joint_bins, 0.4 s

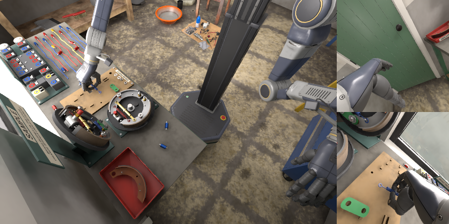R joints 68 86 -128 80 56 -21 52, 523 -423 11, 0 0 -100, 99 -14 0, 0, tips 18 36 106, 19 56 108, 7 44 67, -10 40 59, -21 39 54. L joints 58 17 -12 114 39 -86 -32, 443 404 164, 29 0 -96, -96 0 -29, 96, tips 15 12 123, 21 -106 124, 4 -106 125, -13 -107 122, -28 -104 102. Torso joints 602. Base. Camera 700 138 640, -40 -27 -88, -59 81 2

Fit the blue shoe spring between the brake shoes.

132 158 137 161 138 112 140 0 128 128 128 128 127 127 128 128 126 128 129 127 128 129 126 128 128 128 128 128 128 128 255 128 128 128 128 128 128 128 128 128 128 128 128 128 128 128 128 128 128 128
